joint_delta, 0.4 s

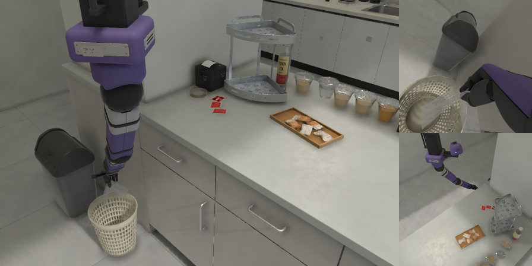R joints -33 25 29 0 -16 -1, 446 307 443, 0 -1 -100, 83 55 0, 0, tips 13 45 123, 22 54 121, 3 54 124, -12 48 119, -28 50 106. Torso joints 154. Base. Camera -834 -323 1609, 84 11 -54, 13 -99 0

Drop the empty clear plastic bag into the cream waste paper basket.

R500488529500483500500t504522489i499489496m501492497r500500500l500500500 T457 B500500500
